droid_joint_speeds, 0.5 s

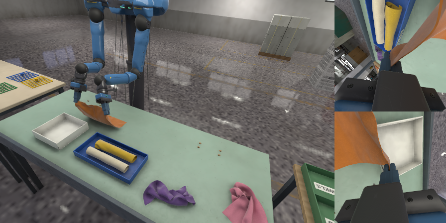R joints -26 12 98 -9 -81 -65, 572 -17 186, 50 7 -86, 86 -2 50, 2. L joints -13 7 97 -42 -81 -70, 572 249 183, 47 56 -68, -84 4 -54, 6. Torso joints 790. Base. Camera 1186 912 824, -75 -31 -58, -43 90 8

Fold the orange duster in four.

[0.01, 0.02, -0.04, 0.00, 0.02, -0.01, 1.00, 0.01, 0.03, -0.05, 0.01, 0.00, 0.00, 1.00, 0.000, 0.000, 0.000, 0.000]
